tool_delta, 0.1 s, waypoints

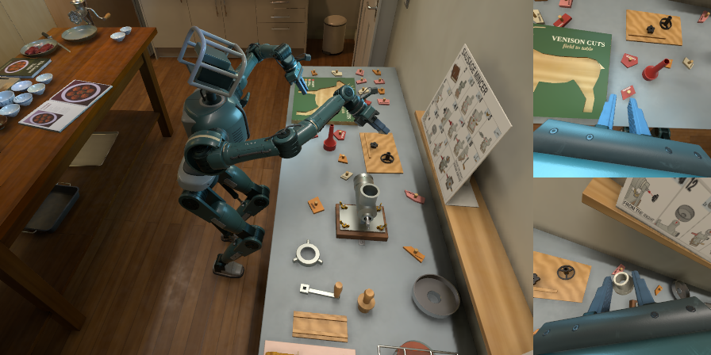R 406 841 1022, 75 60 -29, 15 -58 -80, 34. L 136 888 1396, 48 87 -12, -25 0 -97, 21. Base. Camera 1118, -4 73 69, 100 5 0

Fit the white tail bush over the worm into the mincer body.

R510528470492493490494 L500499500499499501500 B500500500
